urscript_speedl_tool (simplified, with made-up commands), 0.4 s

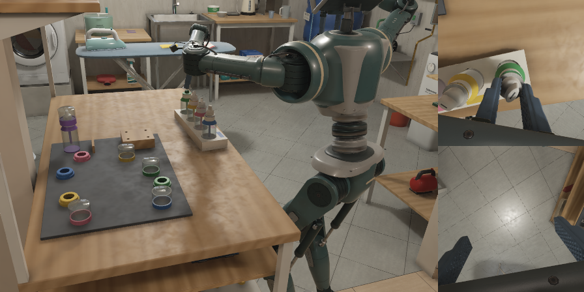R 500 289 1797, 0 100 0, -72 0 -69, 110. L -111 478 1543, -21 98 1, 5 0 100, 26. Base. Camera 639, 2 44 90, 100 -3 0

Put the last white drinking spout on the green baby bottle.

right: speedl(in_tool([0.000, 0.000, 0.000, 0.00, 0.00, 0.00]), a=5)
right: rq_move(0)
left: speedl(in_tool([-0.009, 0.000, 0.040, 0.00, 0.00, 0.00]), a=5)
left: rq_move(217)
set_base([0.000, 0.000, 0.000])
